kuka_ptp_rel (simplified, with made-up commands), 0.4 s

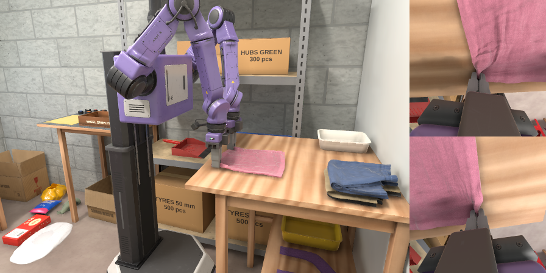R joints 145 -8 25 133 -30 -17 63, 327 -110 18, 0 0 -100, 0 -100 0, 6. L joints 145 -9 27 132 -29 -18 49, 327 100 18, 0 0 -100, -25 -97 0, 6. Torso joints 709. Base. Camera 618 -1017 393, -33 90 -28, 94 34 -1

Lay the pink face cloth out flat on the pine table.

R: PTP_REL {A1 0.21, A2 1.06, A3 -1.68, A4 1.13, A5 -1.07, A6 0.91, A7 -1.28}
R: GRIP(36.3)
L: PTP_REL {A1 -0.09, A2 1.18, A3 -1.61, A4 0.46, A5 -0.81, A6 0.32, A7 -1.31}
L: GRIP(35.9)
